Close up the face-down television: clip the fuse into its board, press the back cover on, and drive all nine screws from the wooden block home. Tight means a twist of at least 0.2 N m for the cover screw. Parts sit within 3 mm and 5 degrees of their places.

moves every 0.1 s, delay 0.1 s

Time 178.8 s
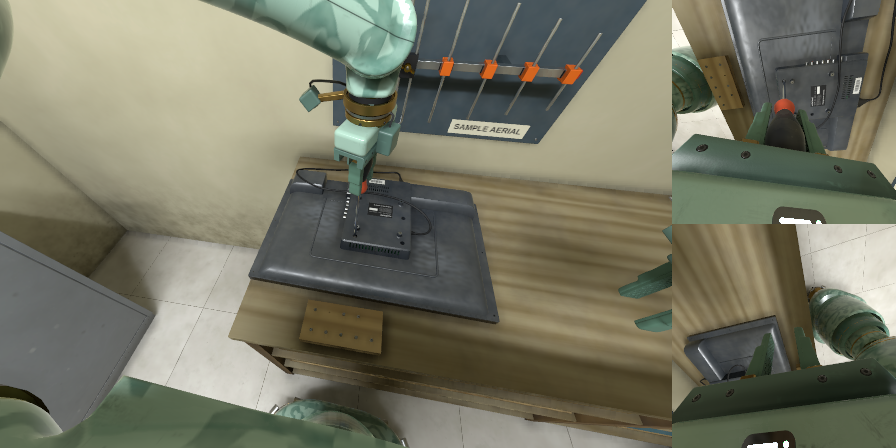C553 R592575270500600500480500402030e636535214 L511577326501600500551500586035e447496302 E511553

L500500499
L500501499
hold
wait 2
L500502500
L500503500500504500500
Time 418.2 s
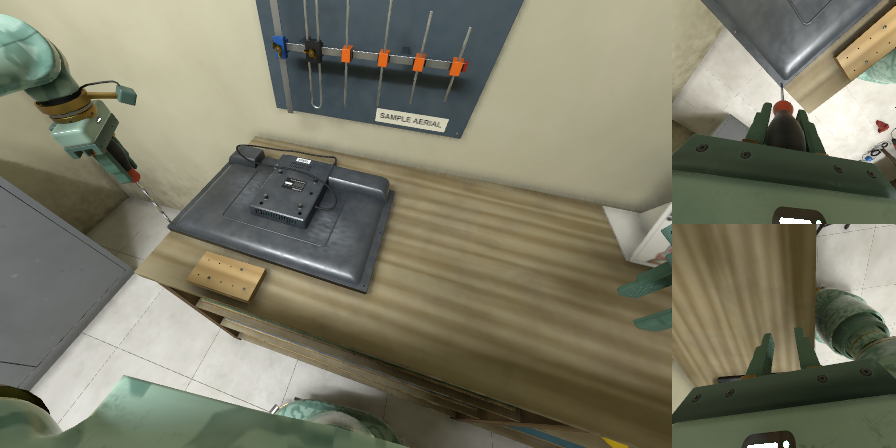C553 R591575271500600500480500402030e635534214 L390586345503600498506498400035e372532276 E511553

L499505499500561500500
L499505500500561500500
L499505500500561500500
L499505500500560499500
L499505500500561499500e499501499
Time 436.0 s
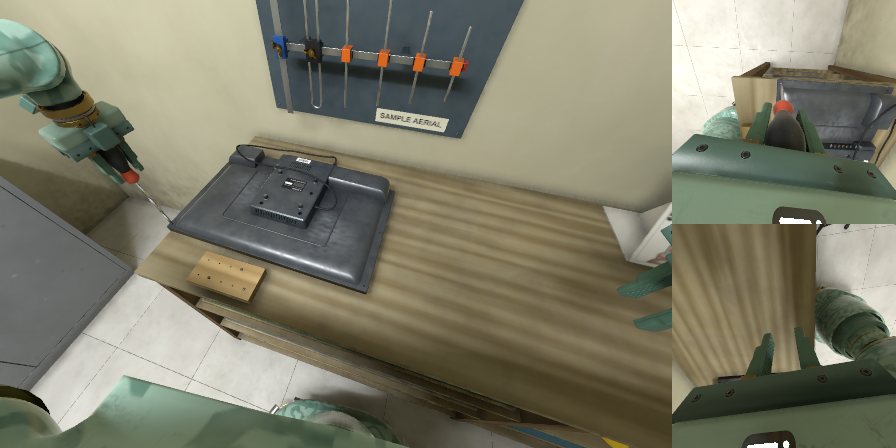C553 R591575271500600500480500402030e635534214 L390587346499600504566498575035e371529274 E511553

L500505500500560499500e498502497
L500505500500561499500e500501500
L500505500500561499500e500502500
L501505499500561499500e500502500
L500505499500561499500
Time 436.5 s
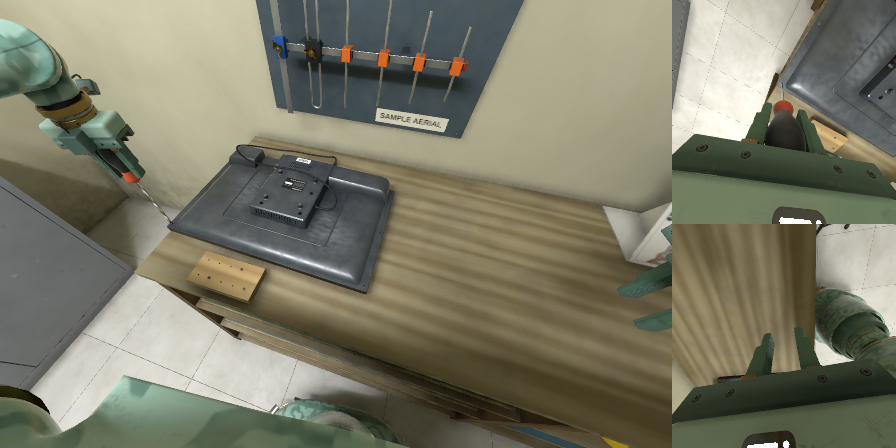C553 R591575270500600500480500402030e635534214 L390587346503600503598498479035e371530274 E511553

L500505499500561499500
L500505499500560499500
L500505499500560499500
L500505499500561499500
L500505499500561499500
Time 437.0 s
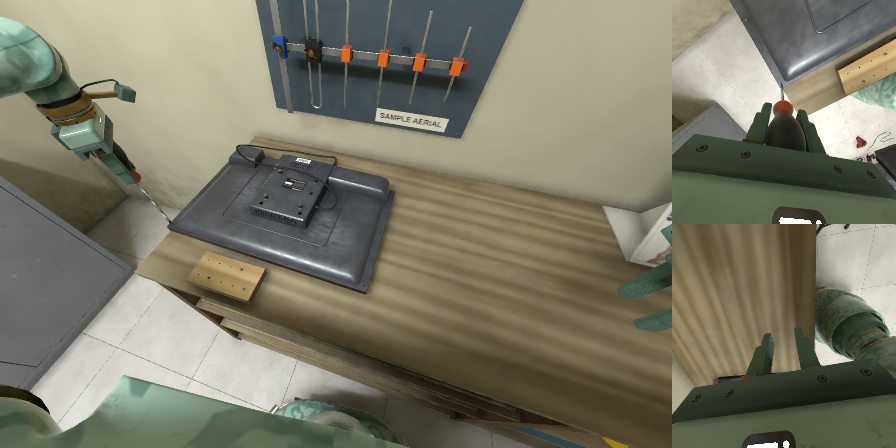C553 R591575271500600500480500402030e635534214 L390587345504600499528498404035e372531276 E511553

L500505499500561499500
L500505499500560499500e501501502
L499505499500561499500e501500502
L499505500499560499500
L499505500499560499500
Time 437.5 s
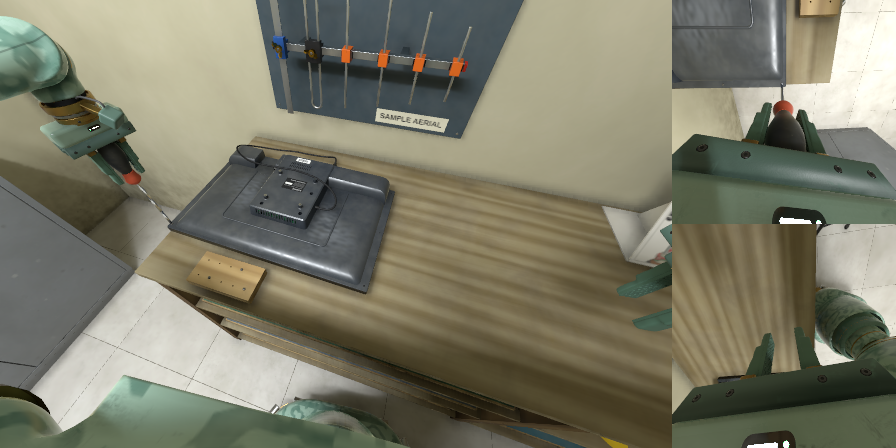C553 R592576271500600500480500402030e635534214 L390587345500600496429497429035e372532277 E511553

L499505500500561499500
L499505499500561499500
L499505500500561499500
L499505501499561499500
L499504501499557499500
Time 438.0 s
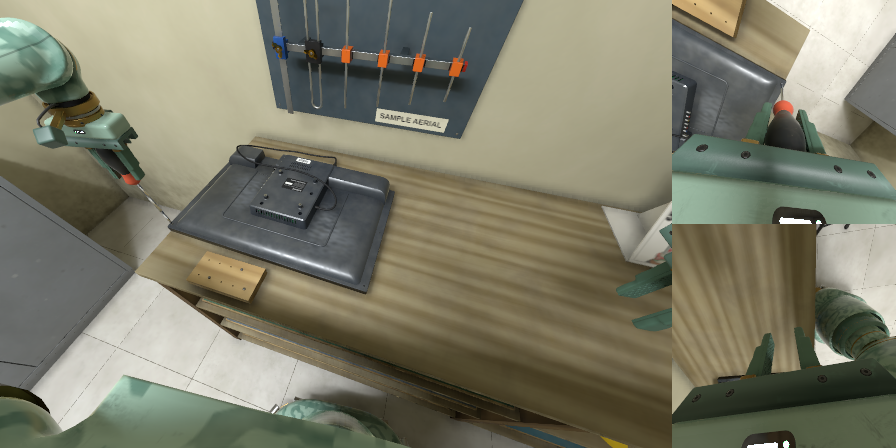C553 R591576271500600500480500402030e635534214 L390588345496600498404497528035e372535277 E511553

L500500500500537500500
L500496499500512500500e499496499
L500496499500480500500e500494500
L500496499501455500500e501495502
L501498499500444500500e502497503
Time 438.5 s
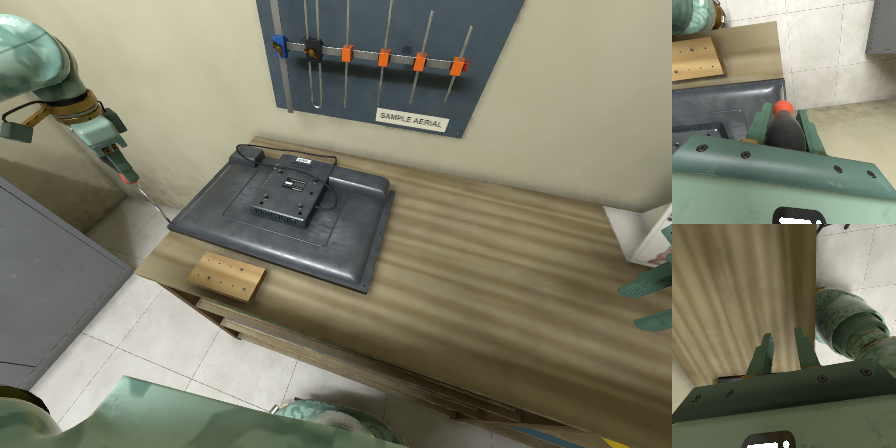C553 R591575270500600500480500402030e636534214 L390586345496600498412497547035e372533276 E511553

L501499499500441500500
L501500499500440500500
L500500499500441500500
L501499499500441500500
L501499500500440501500e500495500
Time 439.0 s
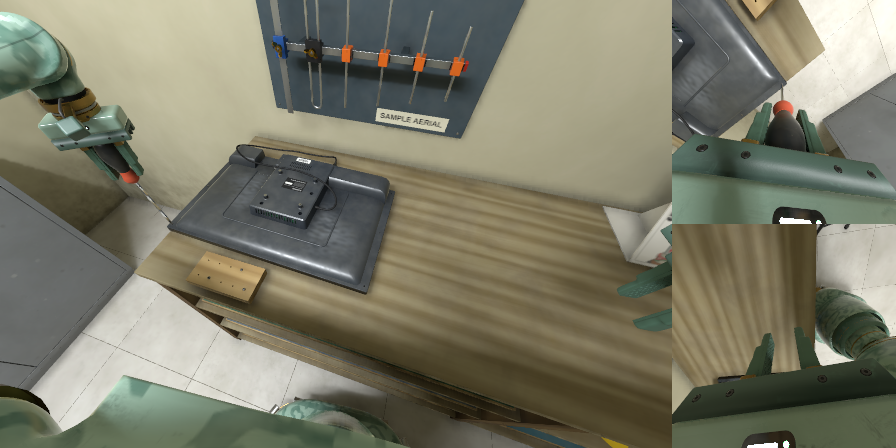C553 R592575270500600500480500402030e636534214 L390586345500600495415498447035e372533276 E511553

L501499500500440501500
L501499500500441500500
L500499500500441500500
L500499500500441500500
L501499500500441501500
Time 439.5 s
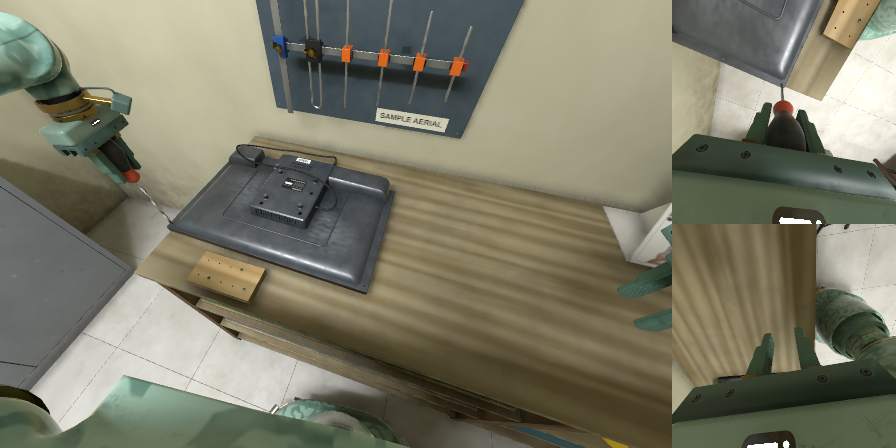C553 R592575270500600500480500402030e636534214 L390586345504600497507497400035e372531275 E511553

L501499500500441501500e498496497
L500499501500441500500
L499499501501441500500
L499500500500441500500
L500500500500440500500
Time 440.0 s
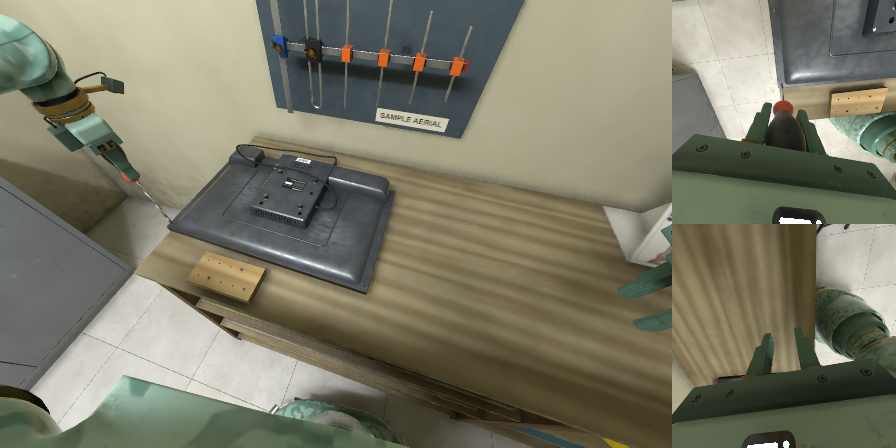C553 R592575270500600500480500402030e636534214 L390586345504600502591498458035e371530274 E511553

L500499500500441500500e499495499
L499499500500441500500
L499499500500441500500
L499500499500440500500
L499499500501441501500
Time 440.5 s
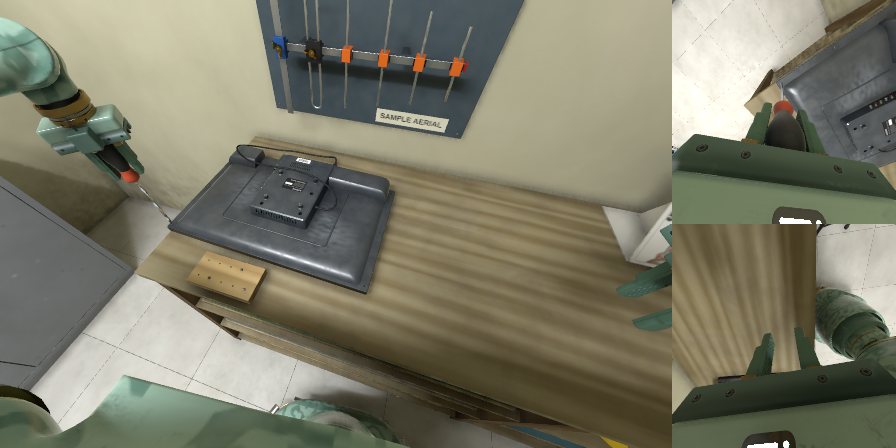C553 R592576271500600500480500402030e636534214 L390587346500600504580497560035e371529273 E511553

L499499499500441501500e501494502
Re500503501 L500499499500441500500
L500499499501445500500e501495503
L500500499500464500500
L500499499500485500500
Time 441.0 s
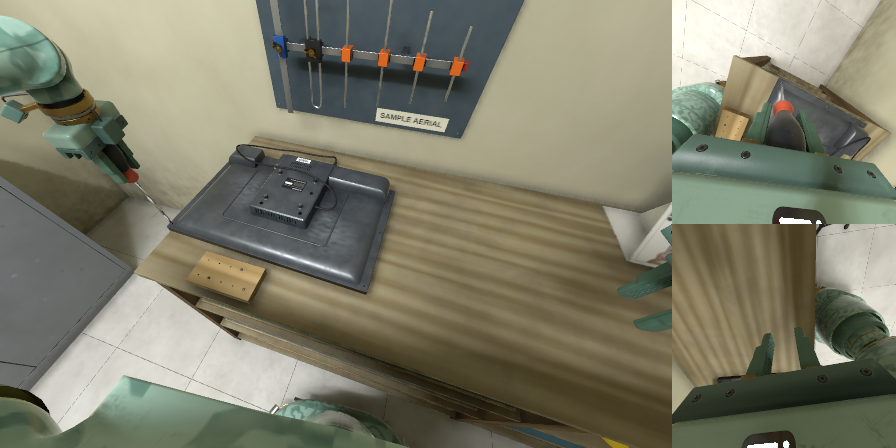C553 R591575270500600500480500402030e636534214 L390586345496600502492497600035e372527274 E511553

L499502499
L500503500
hold
hold
hold
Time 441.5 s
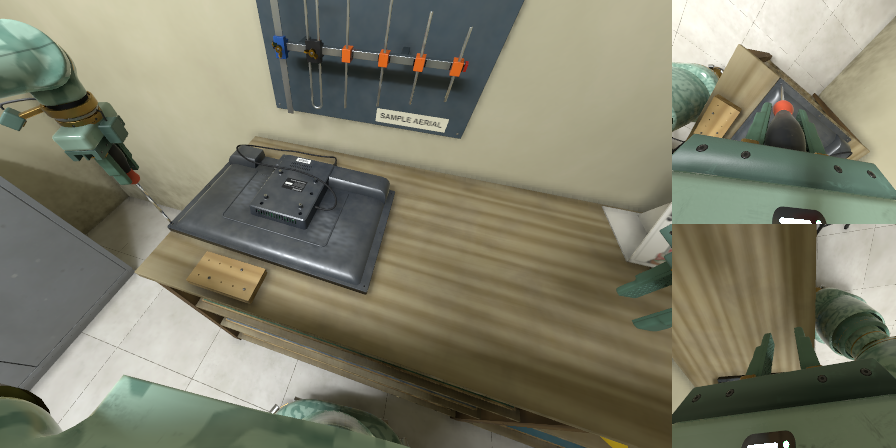C553 R592576271500600500480500402030e636535214 L390587346496600502486498599035e372527275 E511553

hold
L500502499
L499504499500504500500
L500505500500524500500
L500505501500545500500
L500505501500557499500
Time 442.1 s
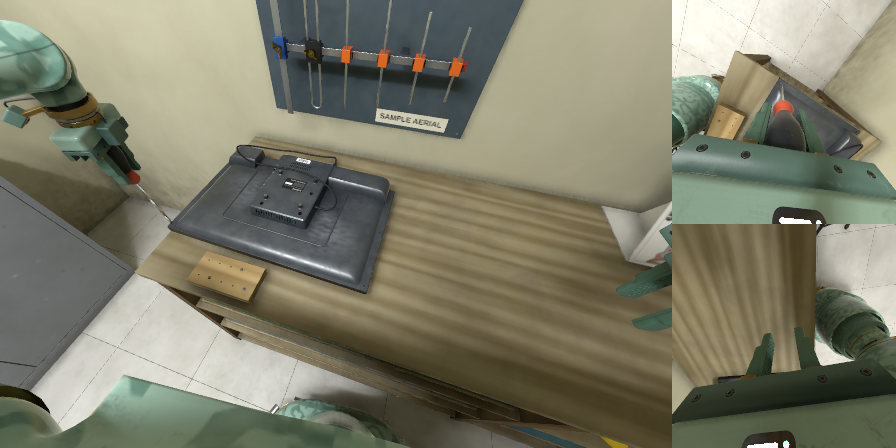C553 R591576271500600500480500402030e635535214 L390587346496600503518498598035e371528275 E511553

L500505500500560499500
L500505500500560499500e497503497
L500505500500560499500e499502498
L500505500500560499500e499503499
L501505500500560499500
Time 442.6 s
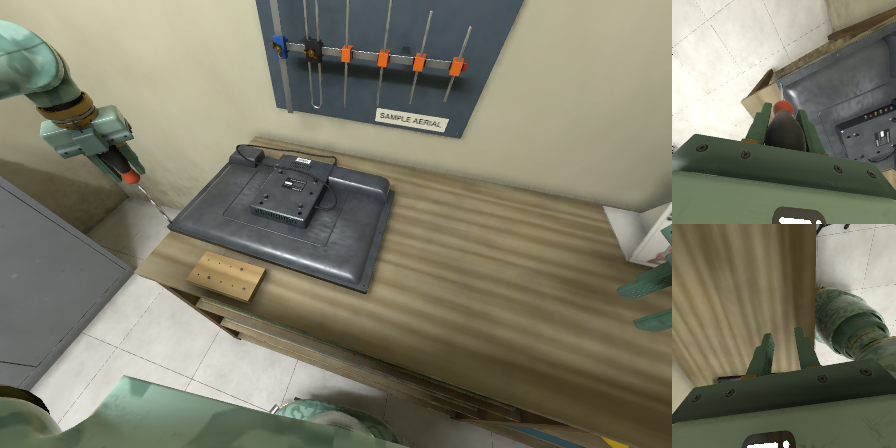C553 R591575270500600500480500402030e635535214 L390587346501600504595498532035e371529274 E511553

L501505499500560499500
L501505499500561499500
L500505499500561499500
L500505499500560499500
L500505499500560499500
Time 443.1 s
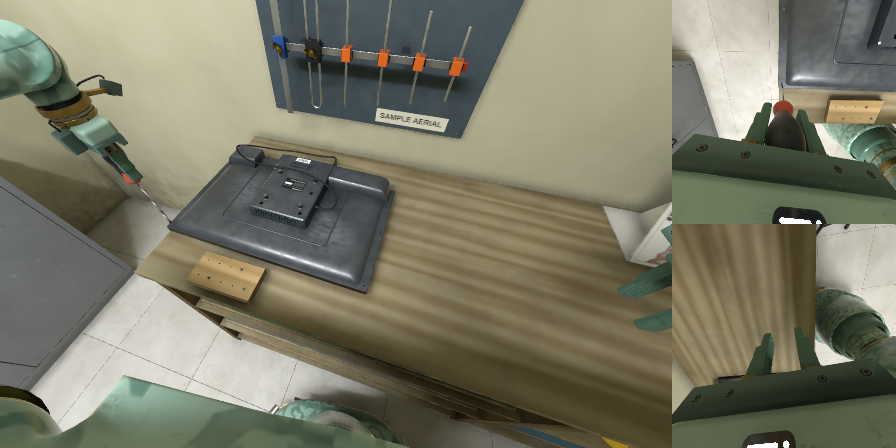C553 R591575270500600500480500402030e635535214 L390587345504600501574498433035e371531275 E511553

L500505499500560499500e501500502
L500505499500560499500
L500505499500561499500
L500505499499560499500
L499505499499561499500
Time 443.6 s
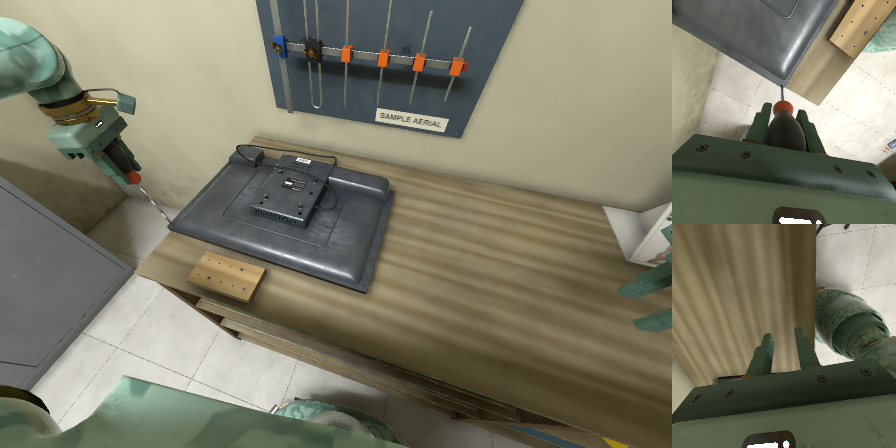C553 R591575271500600500480500402030e635535214 L390587345502600497477498403035e372531276 E511553

L499505499500561499500
L499505499500560499500
L499506500499560499500e501502502
L499506500499561499500e501501502
L499506500500561499500e499502499
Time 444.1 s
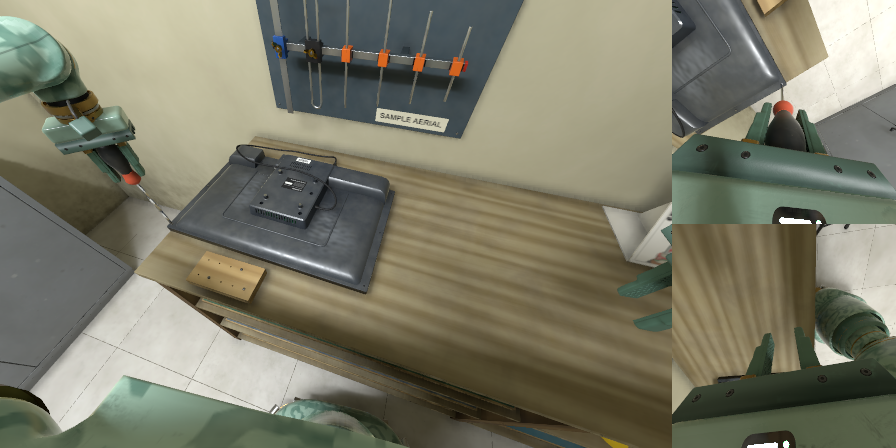C553 R591575271500600500480500402030e635535214 L390587345498600496404497473035e372533277 E511553

L499506500500561499500
L499506500500561499500
L499506500499557500500
L499506500499538500500
L499506500500517500500
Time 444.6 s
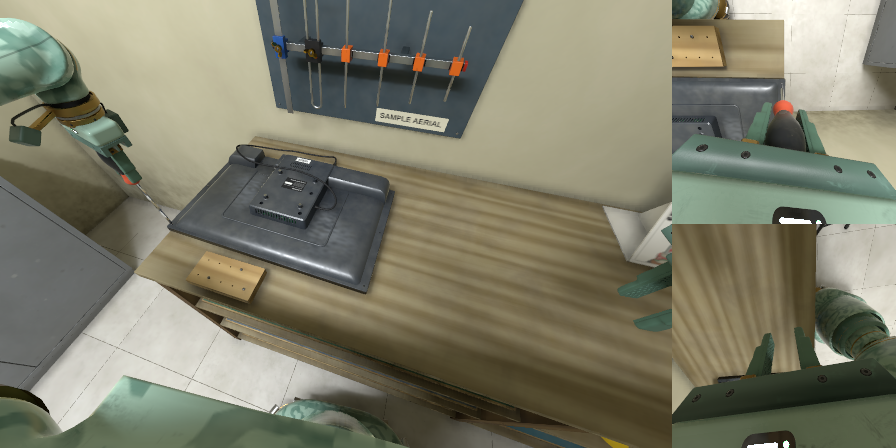C553 R591575270500600500480500402030e635535214 L390587345495600499420497560035e372534276 E511553

hold
hold
L501485498
L506467495500498500500
L520466487500480499500
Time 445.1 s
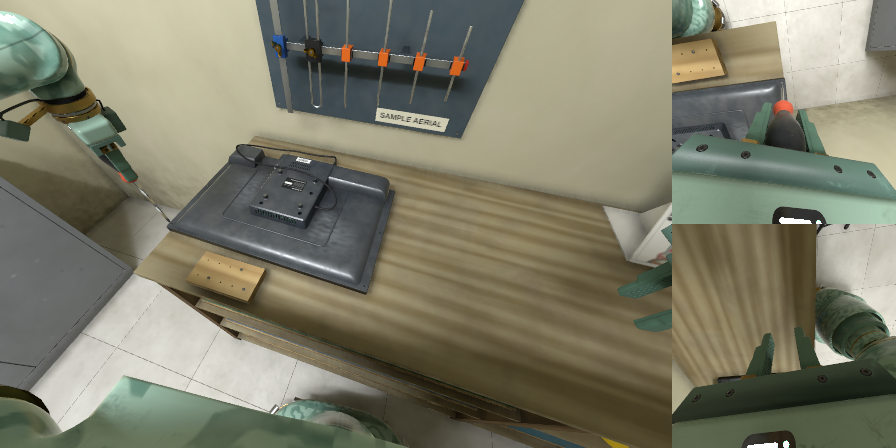C553 R592575270500600500480500402030e636534214 L391581344496600499422497562035e372533275 E511553

L534480478500461500500
L541492473499451500500e497492495
L544497471499448499500e498492496
L545498471500448499500
L545499471500448500500
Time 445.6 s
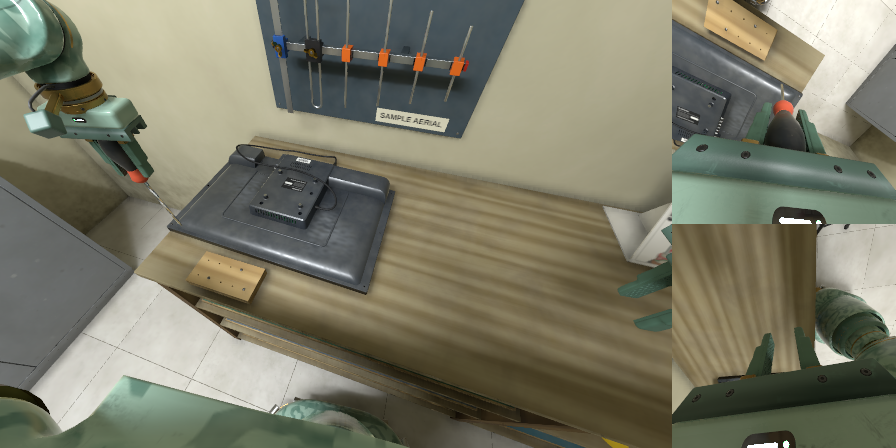C553 R592575270500600500480500402030e636535214 L411576331498600497401497486035e371529273 E511553

L545500472499448500500
L545500472499447499500
L544500472499448499500
Re500499500 L545500471500448499500e508487510
L545500472500449499500e512485513
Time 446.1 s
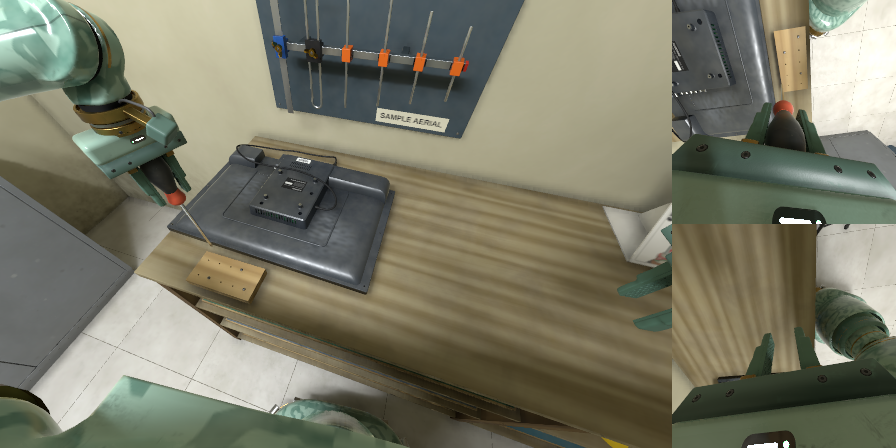C553 R592575270500600500480500402030e636535214 L434577317501600497452498412035e373525277 E511553

L542499474500452499500e512483513
L526500483499469499500
L510500493499487500500
hold
hold
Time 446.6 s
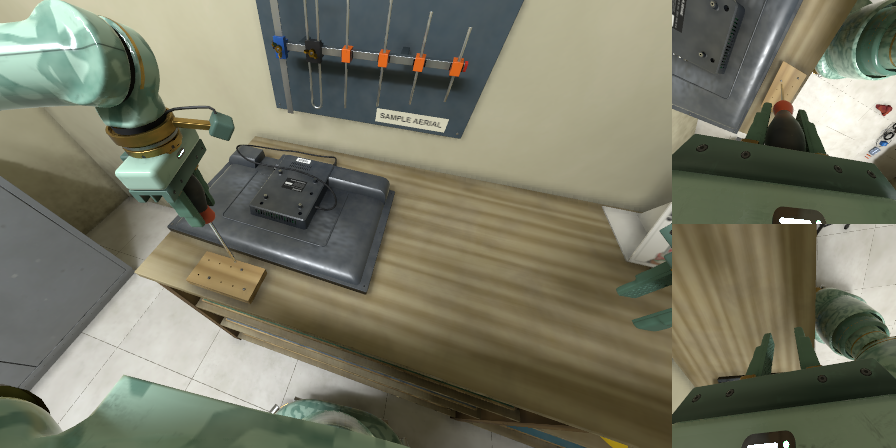C553 R592576271500600500480500402030e636535214 L445577310503600498497498400035e377521281 E511553

L501506500
L501513500
L500517500
L499516500
L500512500
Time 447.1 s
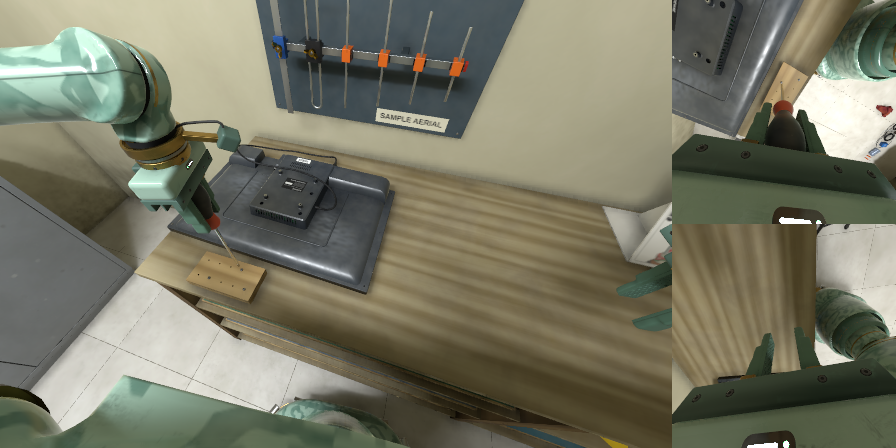C553 R592576271500600500480500402030e636535214 L445583310503600497497497400035e377523282 E511553

L500508499
L500505499
L500504499
hold
L500501501
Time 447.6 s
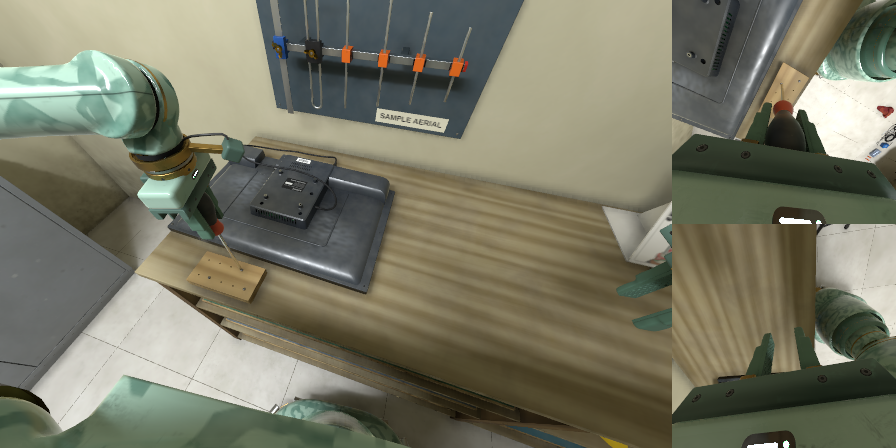C553 R592576271500600500480500402030e635535214 L445586310503600497497497400035e377524283 E511553

L499493501
L499483498
L498472486
L498469476
L498479481
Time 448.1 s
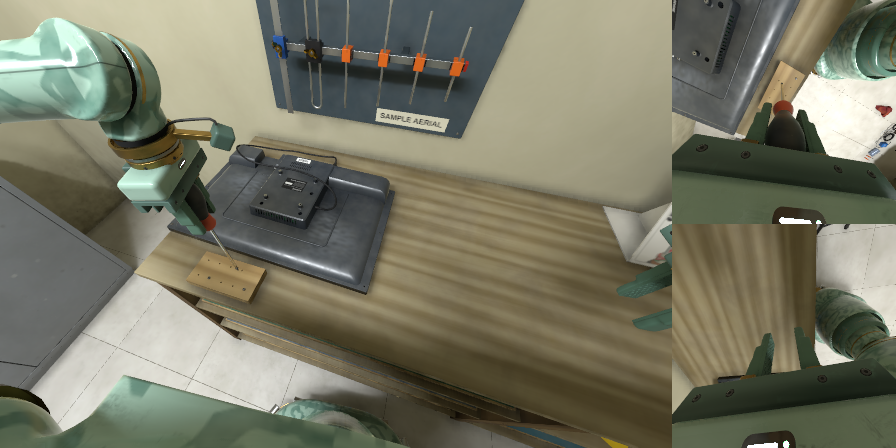C553 R592576271500600500480500402030e636535214 L444576305503600498497498400035e375522279 E511553

hold
hold
hold
hold
L523499509500481500500
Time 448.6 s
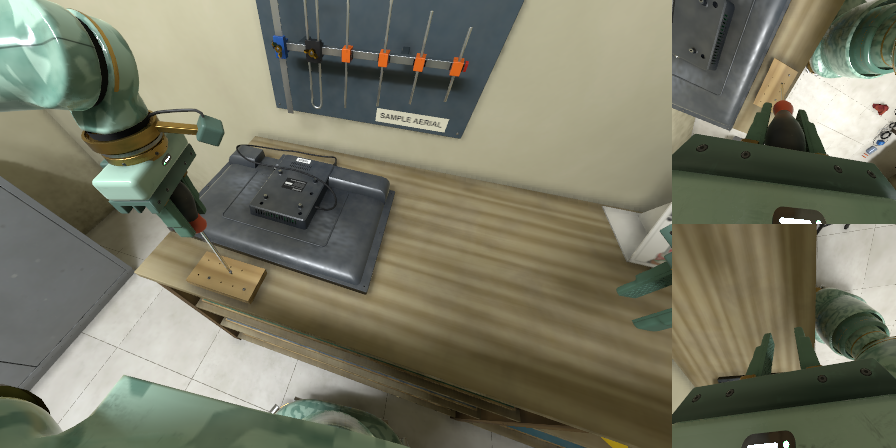C553 R592576271500600500480500402030e636535214 L444574303503600498497498400035e375521278 E511553

L545500519500461500500
L557501524500452500500e549469541
L558501524501451499500e552470535
L556500523502452499500
L556500524501451499500
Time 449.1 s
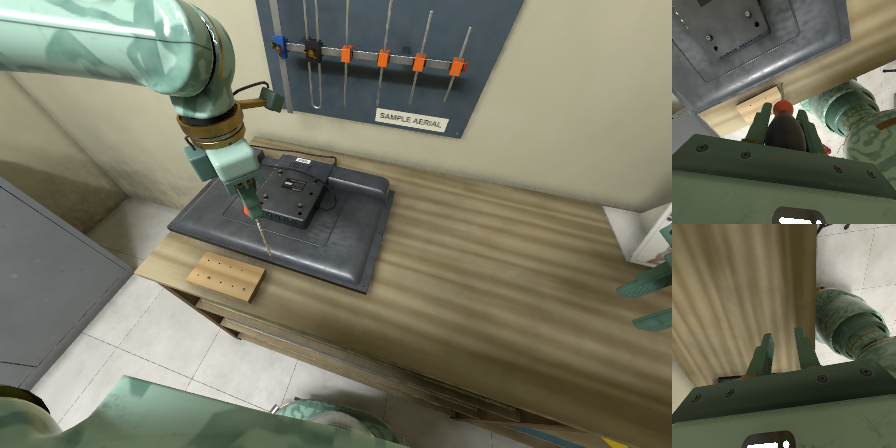C553 R592575271500600500480500402030e636535214 L471575314503600500568498427035e400507297 E511553

L557500524501451499500
L557500524501452499500
L556500524501451500500
L555500524501451499500
L556500524502451499500e561502505
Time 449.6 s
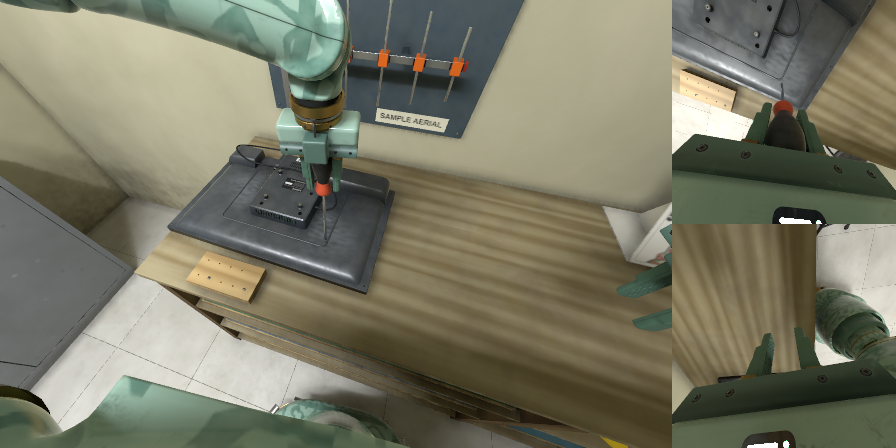C553 R591575271500600500480500402030e636535214 L500576327501600503600499506035e433498304 E511553

L556500523501451499500e558518508
L555502523501451499500e559523505
L551505521501451499500e556524500
L534509514501452500500e543518496
L517511507501454500500
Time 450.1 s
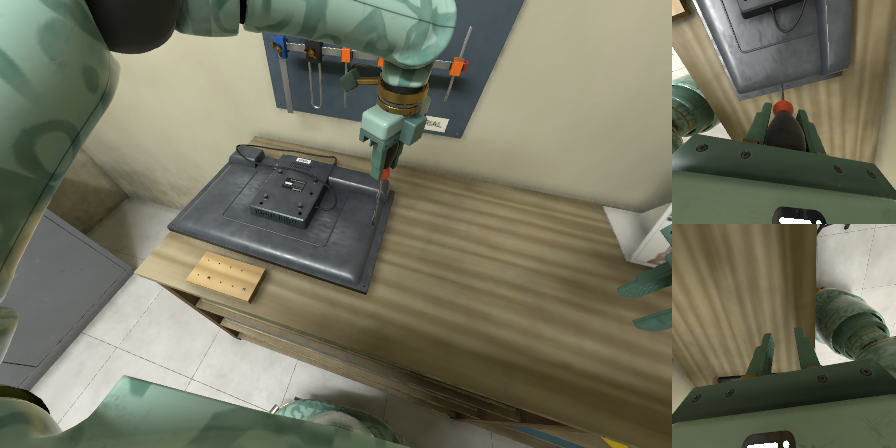C553 R591575270500600500480500402030e635534214 L525578337498600503560499580035e462508305 E511553

L504506503501470499500
L500501500
L499499500501498500500
hold
hold
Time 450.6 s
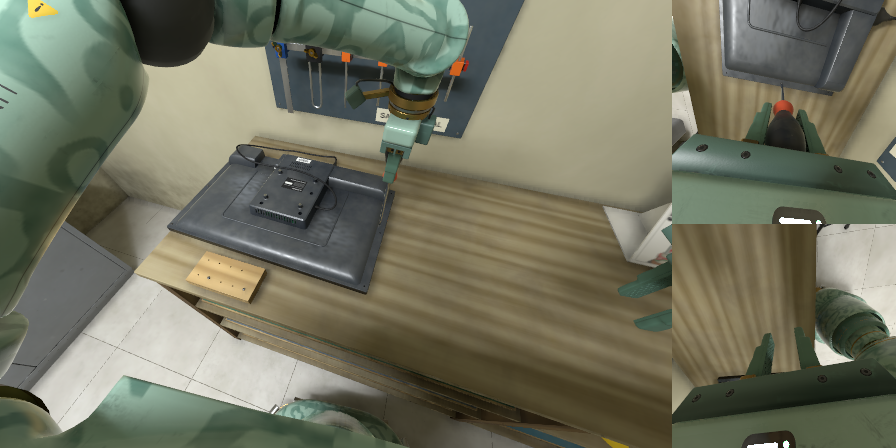C553 R591575270500600500480500402030e635534214 L527580338498600504536497593035e465508304 E511553

hold
L502504497
L505508496
L504508497
L502505499
L500504499
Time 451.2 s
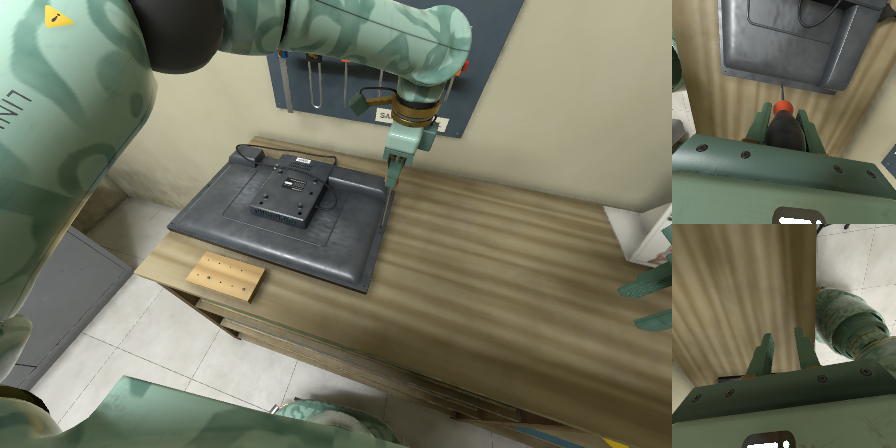C553 R591575270500600500480500402030e635534214 L528583337497600504536498593035e466510304 E511553

L500505499
L500504499
L500503500
hold
hold
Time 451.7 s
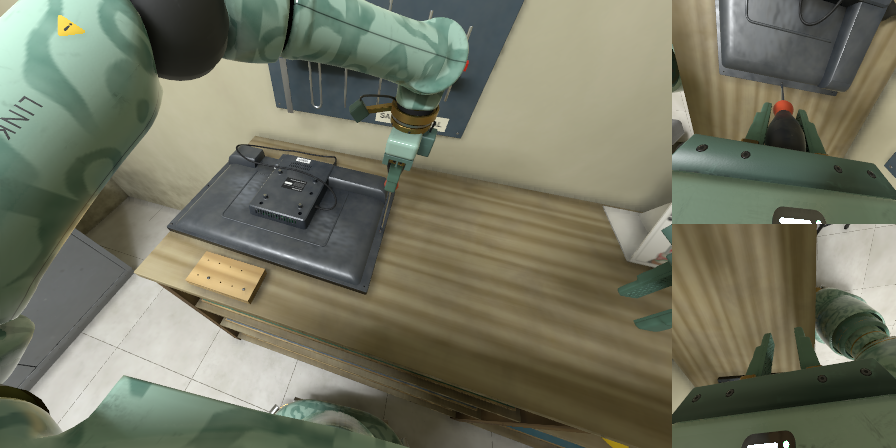C553 R591575270500600500480500402030e635534214 L528585337497600504536498593035e467511304 E511553

L500499499
hold
hold
L499503500
L499506500500504500500
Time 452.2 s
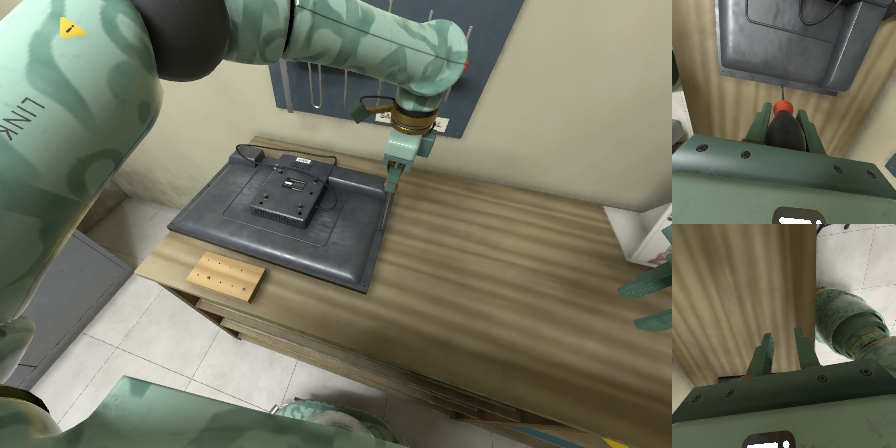C553 R591575270500600500480500402030e635534214 L528586337498600504536497593035e467511304 E511553

L500505499500525500500
L500505500499548500500
L500505500499560500500
L500505500499562500500
L501505499499562500500e491518507
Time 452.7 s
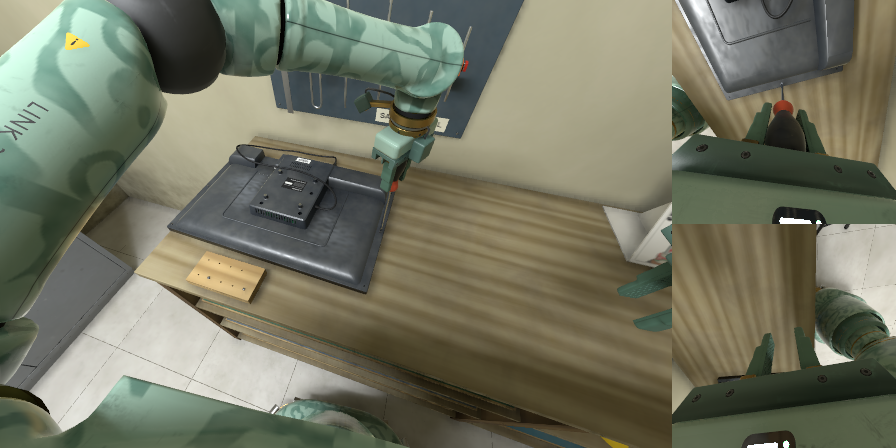C553 R591575270500600500480500402030e636535214 L528586337500600505586498551035e462517308 E511553

L501505500499562500500e492518506
L500505499499563500500
L500505499499563500500
L500505499499563500500
L500505499499562500500
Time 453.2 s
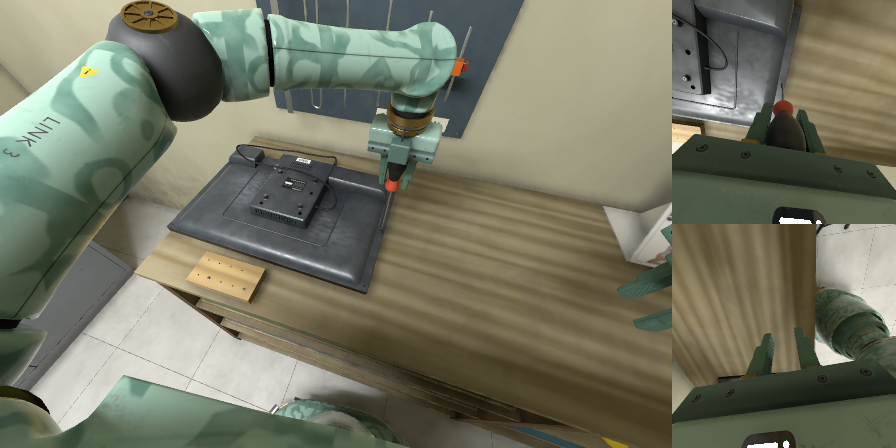C553 R592575270500600500480500402030e636534214 L529586337503600502584499445035e459526310 E511553

L500505499499563499500
L499505499499563499500
L499505499499563500500
L500505499499563500500
L500505498500563500500e504514499
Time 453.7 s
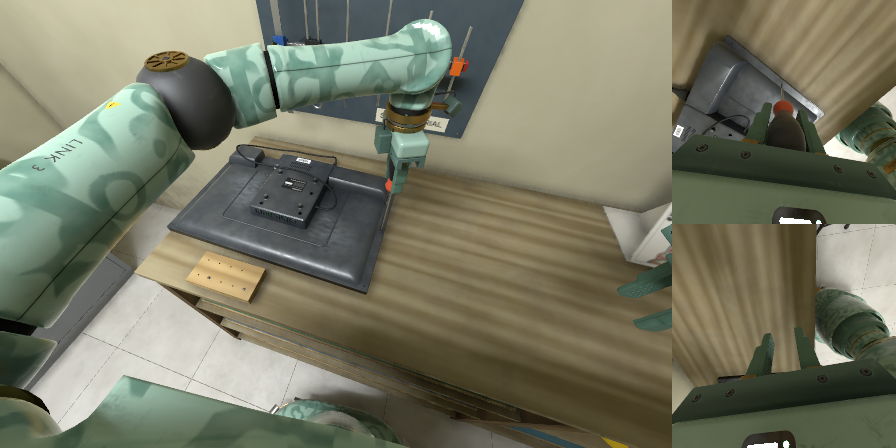C553 R592575270500600500480500402030e636535214 L529586337503600498488498401035e460535311 E511553

L499505498499562499500
L499505499499562499500
L499505500499562500500
L499505499499563500500
L499505499499563500500
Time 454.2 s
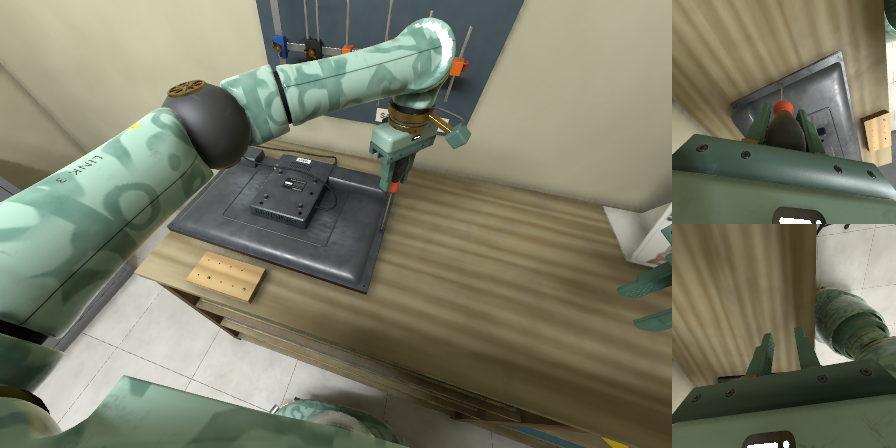C553 R591575270500600500480500402030e636534214 L528586337499600497406498466035e463540310 E511553

L499505500499563500500
L499505500499563500500
L499505500499563500500
L499505500499562500500
L499505500499563500500
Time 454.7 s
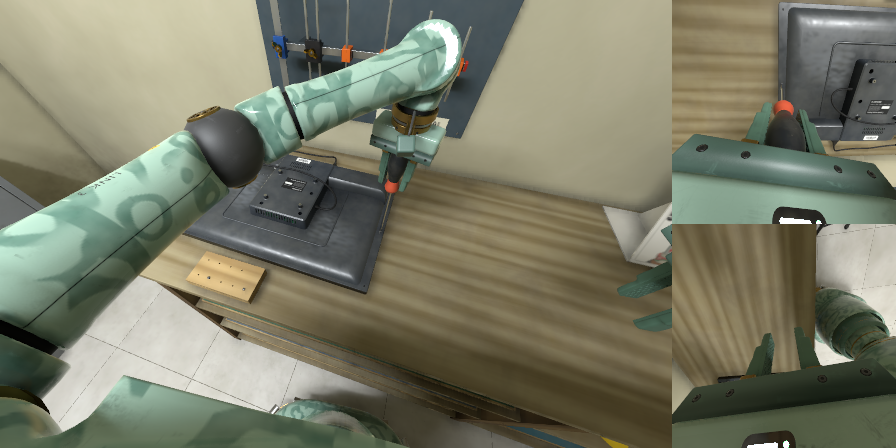C553 R591575270500600500480500402030e636535214 L528586337496600500428497569035e466547308 E511553

L499505501499558500500
L500505500499538500500
hold
hold
L499505500
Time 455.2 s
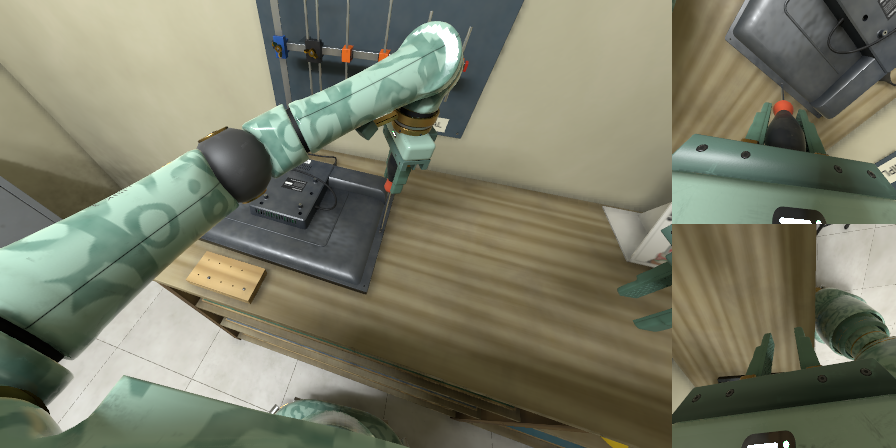C553 R592575271500600500480500402030e636535214 L528586337496600502486497599035e467550307 E511553

L499504500
L499500500
L499496500500497500500
L499495499500476500500
L500496498500453500500
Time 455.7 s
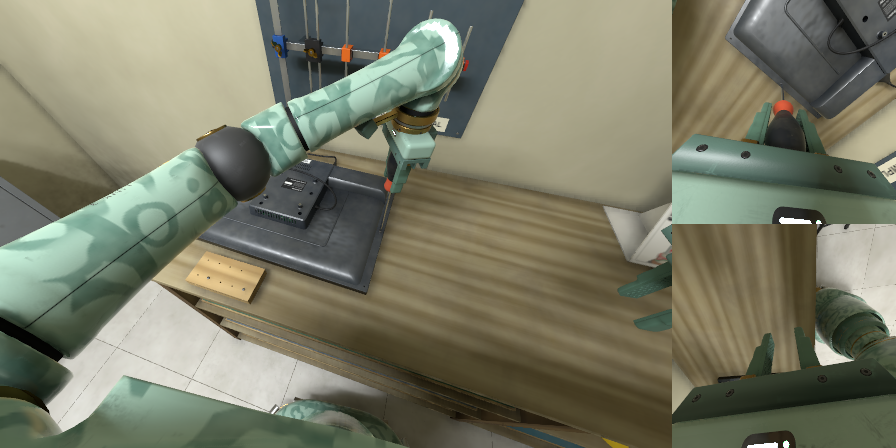C553 R591575270500600500480500402030e635534214 L528585337496600501473497596035e466549308 E511553

L500499499500441500500
L500499499500439500500
L500499499501438500500
L500499498501438500500
L500499499500439500500
